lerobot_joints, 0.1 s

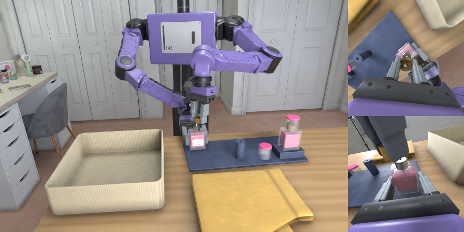R joints 63 0 69 75 -40 72 91, 567 142 39, 91 33 -25, 34 -94 0, 62. L joints 62 35 117 90 -76 -116 -125, 560 151 121, 9 -5 -99, -52 -86 0, 31. Torso joints 793. Camera 1398 271 491, -89 -23 -39, -23 97 -4
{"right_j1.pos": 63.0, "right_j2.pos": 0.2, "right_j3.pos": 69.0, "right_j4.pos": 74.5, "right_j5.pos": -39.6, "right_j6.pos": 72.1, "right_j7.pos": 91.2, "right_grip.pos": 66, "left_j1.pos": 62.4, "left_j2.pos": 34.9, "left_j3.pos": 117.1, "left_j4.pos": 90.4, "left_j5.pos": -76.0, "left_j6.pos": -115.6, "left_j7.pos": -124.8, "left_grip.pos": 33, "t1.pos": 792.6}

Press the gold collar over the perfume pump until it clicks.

{"right_j1.pos": 63.0, "right_j2.pos": 0.2, "right_j3.pos": 69.1, "right_j4.pos": 74.6, "right_j5.pos": -39.4, "right_j6.pos": 72.0, "right_j7.pos": 91.1, "right_grip.pos": 55, "left_j1.pos": 62.7, "left_j2.pos": 33.6, "left_j3.pos": 116.9, "left_j4.pos": 88.8, "left_j5.pos": -76.6, "left_j6.pos": -115.1, "left_j7.pos": -125.4, "left_grip.pos": 0, "t1.pos": 792.6}
